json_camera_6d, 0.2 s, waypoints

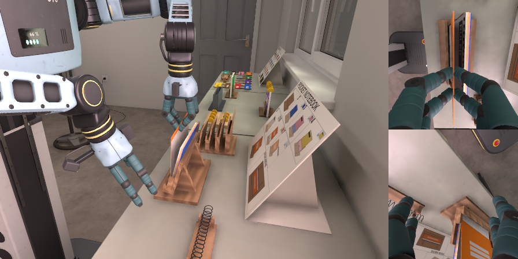R -139 112 557, 29 77 56, -58 -33 75, 112, tips 19 -66 131, 19 66 131, -19 66 131, -19 -66 131. L -37 -16 673, -2 89 45, 97 12 -21, 0, tips 19 5 130, 19 -5 129, -19 -5 130, -19 5 130. Base. Camera 434, 1 -92 -39
{"right": {"position": [-0.139, 0.112, 0.557], "rotation": [-0.762, 0.543, -0.352, -0.579, -0.328, 0.747], "gripper": 0.112, "thumb": [0.019, -0.066, 0.131], "index": [0.019, 0.066, 0.131], "middle": [-0.019, 0.066, 0.131], "ring": [-0.019, -0.066, 0.131]}, "left": {"position": [-0.037, -0.016, 0.673], "rotation": [0.239, -0.432, 0.870, 0.971, 0.122, -0.206], "gripper": 0.000, "thumb": [0.019, 0.005, 0.130], "index": [0.019, -0.005, 0.129], "middle": [-0.019, -0.005, 0.130], "ring": [-0.019, 0.005, 0.130]}, "base": [0.000, 0.000, 0.000]}

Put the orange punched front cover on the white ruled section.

{"right": {"position": [-0.139, 0.112, 0.557], "rotation": [-0.762, 0.543, -0.353, -0.579, -0.327, 0.747], "gripper": 0.112, "thumb": [0.019, -0.066, 0.131], "index": [0.019, 0.066, 0.131], "middle": [-0.019, 0.066, 0.131], "ring": [-0.019, -0.066, 0.131]}, "left": {"position": [-0.038, -0.003, 0.691], "rotation": [0.230, -0.357, 0.906, 0.973, 0.118, -0.201], "gripper": 0.000, "thumb": [0.019, -0.020, 0.112], "index": [0.019, 0.030, 0.101], "middle": [-0.019, 0.032, 0.100], "ring": [-0.019, -0.031, 0.099]}, "base": [0.000, 0.000, 0.000]}
